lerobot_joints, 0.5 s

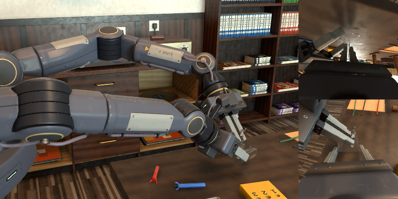R joints -23 94 36 32 133 -24 -12, 671 305 22, 46 64 -62, 81 -58 0, 70. L joints 48 67 62 60 141 -49 124, 686 319 55, 49 -51 -70, 72 70 0, 7. Torso joints 449. Camera 681 -514 431, -26 91 -32, 96 27 -1
{"right_j1.pos": -23.2, "right_j2.pos": 94.3, "right_j3.pos": 35.6, "right_j4.pos": 31.8, "right_j5.pos": 132.8, "right_j6.pos": -23.6, "right_j7.pos": -11.6, "right_grip.pos": 63, "left_j1.pos": 48.3, "left_j2.pos": 66.9, "left_j3.pos": 61.5, "left_j4.pos": 60.4, "left_j5.pos": 140.9, "left_j6.pos": -49.1, "left_j7.pos": 123.9, "left_grip.pos": 6, "t1.pos": 448.6}

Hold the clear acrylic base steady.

{"right_j1.pos": -23.4, "right_j2.pos": 94.6, "right_j3.pos": 35.7, "right_j4.pos": 31.3, "right_j5.pos": 132.8, "right_j6.pos": -23.8, "right_j7.pos": -11.8, "right_grip.pos": 54, "left_j1.pos": 48.3, "left_j2.pos": 68.1, "left_j3.pos": 61.2, "left_j4.pos": 60.1, "left_j5.pos": 140.6, "left_j6.pos": -48.3, "left_j7.pos": 123.3, "left_grip.pos": 0, "t1.pos": 448.5}
